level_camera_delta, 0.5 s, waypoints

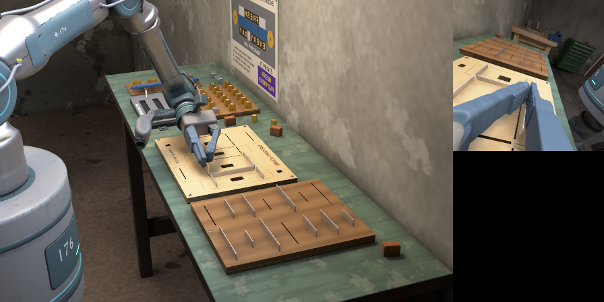R -70 616 1293, 28 34 -90, -95 -3 -31, 1. Base. Camera 651, -1 42 91, 100 3 0

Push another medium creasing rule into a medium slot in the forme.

R501508500500500500499 B500500500
